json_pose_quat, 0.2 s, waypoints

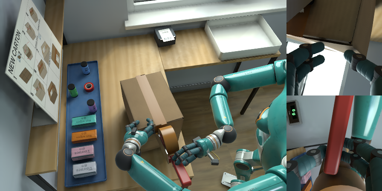R 450 294 270, 66 75 2, 8 -9 99, 16, tips 0 -18 145, 12 18 147, -12 13 145. L 629 174 251, 9 -88 -48, 96 20 -19, 30, tips 0 24 146, 12 -23 147, -12 -23 147. Base. Camera 437 638 1144, 22 -54 -81, -94 -35 -2
{"right": {"position": [0.450, 0.294, 0.270], "rotation": [0.211, 0.283, 0.642, 0.680], "gripper": 0.016, "thumb": [0.000, -0.018, 0.145], "index": [0.012, 0.018, 0.147], "middle": [-0.012, 0.013, 0.145]}, "left": {"position": [0.629, 0.174, 0.251], "rotation": [0.339, 0.504, 0.696, -0.383], "gripper": 0.030, "thumb": [0.000, 0.024, 0.146], "index": [0.012, -0.023, 0.147], "middle": [-0.012, -0.023, 0.147]}, "base": [0.000, 0.000, 0.000]}

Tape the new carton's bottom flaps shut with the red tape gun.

{"right": {"position": [0.463, 0.279, 0.295], "rotation": [0.171, 0.326, 0.610, 0.702], "gripper": 0.001, "thumb": [0.000, 0.010, 0.129], "index": [0.012, -0.007, 0.136], "middle": [-0.012, 0.003, 0.142]}, "left": {"position": [0.628, 0.176, 0.239], "rotation": [0.325, 0.501, 0.705, -0.383], "gripper": 0.035, "thumb": [0.000, 0.028, 0.147], "middle": [-0.012, -0.023, 0.146]}}
